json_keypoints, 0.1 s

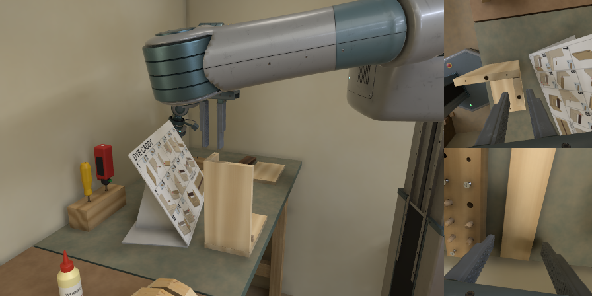R 732 -536 44, 25 -8 -97, 31 95 0, 82. L 480 -9 291, 0 0 -100, 96 -27 0, 30. Base. Camera 395 825 538, 7 -95 -30, -100 -7 0
{"right": {"points": [701.8, -527.2, 160.0, 715.8, -585.0, 43.9, 747.4, -487.6, 44.4]}, "left": {"points": [480.6, -8.2, 411.2, 504.0, -15.3, 291.1, 456.2, -1.7, 291.2]}, "base": [0.0, 0.0, 0.000]}

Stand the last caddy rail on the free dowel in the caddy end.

{"right": {"points": [701.3, -528.2, 139.4, 715.4, -586.2, 23.4, 747.1, -488.8, 23.8]}, "left": {"points": [480.6, -8.1, 411.0, 503.9, -15.2, 290.9, 456.1, -1.6, 291.1]}, "base": [-0.1, -0.1, 0.000]}
